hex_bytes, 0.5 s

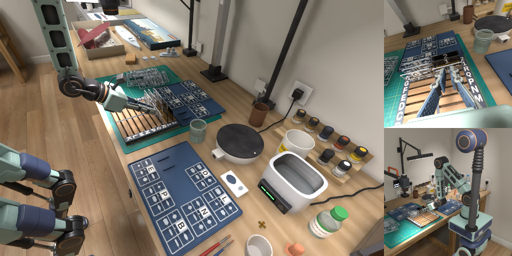R -143 474 609, 69 61 39, 51 -3 -86, 14. Base. Camera 1338, 4 68 73, 100 -6 0

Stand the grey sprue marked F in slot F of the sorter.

9AB7FF7747ED3627DBE60800800800
